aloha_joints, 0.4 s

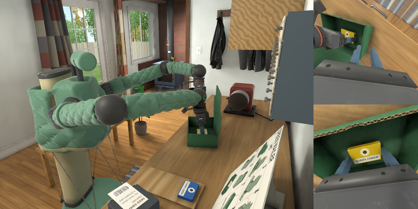R joints 112 33 -110 96 -78 75 -126, 828 -93 30, 14 4 -99, -10 99 2, 83. L joints 108 38 -95 96 -63 73 -119, 792 59 131, 3 -42 -91, -6 90 -42, 28. Torso joints 483. Base. Camera 852 -1141 570, -24 91 -34, 97 25 -4
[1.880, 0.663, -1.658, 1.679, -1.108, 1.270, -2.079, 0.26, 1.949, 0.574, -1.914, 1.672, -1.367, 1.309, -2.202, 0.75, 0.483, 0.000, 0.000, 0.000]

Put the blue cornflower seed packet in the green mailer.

[1.880, 0.663, -1.658, 1.678, -1.108, 1.270, -2.079, 0.26, 1.947, 0.575, -1.915, 1.674, -1.369, 1.309, -2.202, 0.90, 0.483, 0.000, 0.000, 0.000]
